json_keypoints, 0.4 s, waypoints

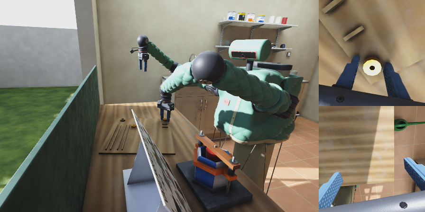R 568 -558 1174, 0 0 -100, 0 -100 0, 110. L 525 -196 884, 0 0 -100, 41 -91 0, 44. Camera 991 786 1344, -37 -87 -32, -92 38 3
{"right": {"points": [568.5, -557.8, 1294.4, 568.2, -492.8, 1174.5, 568.2, -622.8, 1174.4]}, "left": {"points": [525.3, -196.5, 1004.3, 538.1, -225.2, 884.2, 512.3, -167.0, 884.4]}}

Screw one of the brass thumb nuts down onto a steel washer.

{"right": {"points": [568.3, -557.8, 1294.5, 568.2, -492.9, 1174.4, 568.1, -622.9, 1174.5]}, "left": {"points": [525.7, -197.2, 1004.1, 530.1, -206.9, 884.0, 520.8, -186.3, 884.1]}}
